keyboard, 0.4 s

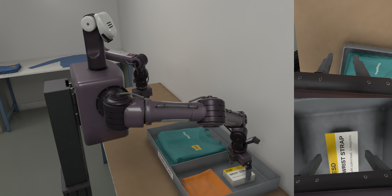R 403 790 896, 13 99 4, 31 0 -95, 110. L -55 622 1280, 0 100 0, 93 0 36, 51. Base. Camera 1645, -2 40 92, 100 5 0

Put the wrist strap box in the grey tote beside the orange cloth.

R> a8 r57 s3
